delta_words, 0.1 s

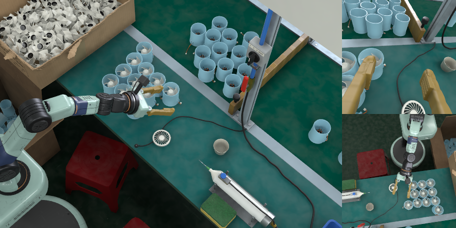R 6 1418 839, 77 52 37, 41 3 -91, 72. Camera 1541, 2 87 49, 100 -2 0

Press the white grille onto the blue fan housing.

R left 11 down 19 near 39 tipnear 1 cw 8 tipleft 1
